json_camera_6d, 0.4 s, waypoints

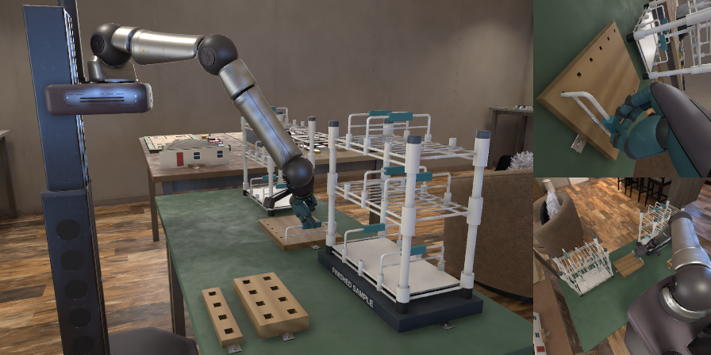R 130 135 1212, 48 80 35, -32 -21 92, 9, tips 15 34 125, 24 59 125, 6 59 125, -10 40 66, -21 40 59. Base. Camera 481, -1 -97 -23
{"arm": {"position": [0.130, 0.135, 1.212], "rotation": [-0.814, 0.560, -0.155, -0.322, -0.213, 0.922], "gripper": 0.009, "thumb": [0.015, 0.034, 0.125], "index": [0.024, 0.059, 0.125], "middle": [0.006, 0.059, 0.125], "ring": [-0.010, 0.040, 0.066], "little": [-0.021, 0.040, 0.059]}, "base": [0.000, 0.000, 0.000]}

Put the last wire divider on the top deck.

{"arm": {"position": [0.130, 0.131, 1.211], "rotation": [-0.814, 0.560, -0.155, -0.322, -0.213, 0.922], "gripper": 0.000, "thumb": [0.016, 0.044, 0.121], "index": [0.023, 0.054, 0.124], "middle": [0.006, 0.055, 0.124], "ring": [-0.009, 0.040, 0.061], "little": [-0.021, 0.040, 0.055]}, "base": [0.000, 0.000, 0.000]}
